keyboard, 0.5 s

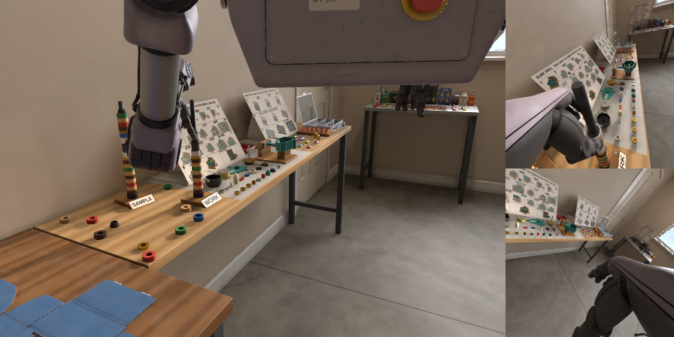R 409 140 934, 0 100 0, 0 0 100, 96, tips 15 -12 123, 26 105 124, 5 106 125, -16 106 122, -40 102 103. L -190 222 1084, 38 93 3, 18 -4 -98, 13, tips 15 -27 124, 22 -64 125, 5 -45 62, -12 -42 56, -28 -40 51. Base. Camera 445, -1 30 95, 100 2 0

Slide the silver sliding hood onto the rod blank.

L> a1 f8 x13 thumb -2 8 2 index 0 -6 2
